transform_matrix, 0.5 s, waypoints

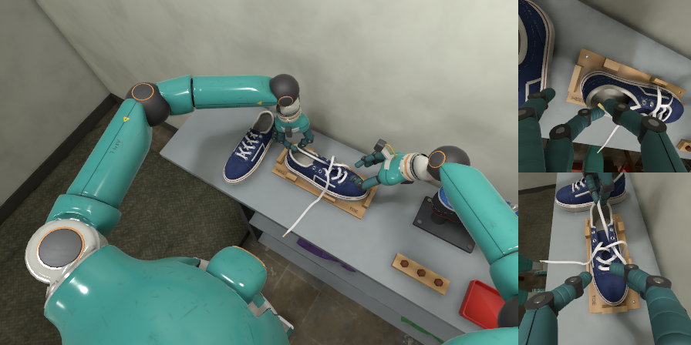R 535 -102 938, 0 61 -79, 100 -7 -6, 34, tips 0 -25 145, 12 14 146, -12 37 146. L 547 90 902, 4 -14 -99, 31 -94 15, 30, tips 0 7 144, 12 -72 146, -12 -7 146. Base. Camera 144 -131 1693, 31 31 -90, 54 -84 -10
right matrix: 0.090 0.996 -0.004 0.535 0.787 -0.069 0.613 -0.102 0.610 -0.058 -0.790 0.938; gripper: 0.034; thumb: 0.000 -0.025 0.145; index: 0.012 0.014 0.146; middle: -0.012 0.037 0.146
left matrix: 0.951 0.306 0.043 0.547 0.309 -0.940 -0.142 0.090 -0.003 0.148 -0.989 0.902; gripper: 0.030; thumb: 0.000 0.007 0.144; index: 0.012 -0.072 0.146; middle: -0.012 -0.007 0.146
base: 0.000 0.000 0.000

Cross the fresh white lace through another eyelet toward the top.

right matrix: 0.090 0.996 -0.005 0.535 0.787 -0.068 0.613 -0.101 0.610 -0.059 -0.790 0.938; index: 0.012 0.014 0.147; middle: -0.012 0.038 0.146
left matrix: 0.682 0.731 0.016 0.510 0.721 -0.675 0.156 0.160 0.125 -0.095 -0.988 1.005; gripper: 0.029; index: 0.012 -0.073 0.146; middle: -0.012 -0.006 0.145
